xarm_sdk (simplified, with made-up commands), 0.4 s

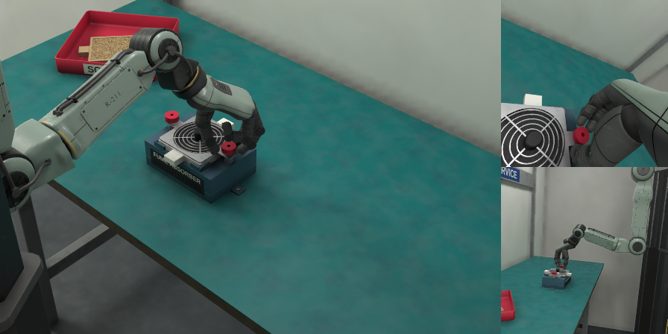R 434 -252 102, -1 0 -100, 43 -90 0, 31, tips 19 31 148, 31 81 150, 8 81 150, -13 49 76. Base. Camera -693 -530 992, 76 16 -63, 21 -98 1
arm.set_servo_cartesian([434.0, -252.0, 101.9, -179.9, 0.4, 25.5])
arm.set_gripper_position(227)
arm.move_thumb(19.2, 31.1, 148.2)
arm.move_index(30.7, 80.8, 150.0)
arm.move_middle(8.3, 81.2, 149.7)
arm.move_ring(-13.2, 48.7, 76.3)
base.move(0.0, 0.0, 0.0)

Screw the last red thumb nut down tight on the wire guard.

arm.set_servo_cartesian([433.6, -252.1, 102.1, -179.9, 0.1, 51.5])
arm.set_gripper_position(232)
arm.move_thumb(19.5, 31.0, 148.2)
arm.move_index(30.7, 81.7, 149.9)
arm.move_middle(8.3, 81.6, 149.7)
arm.move_ring(-13.0, 48.2, 78.5)
base.move(0.2, 0.0, 0.0)
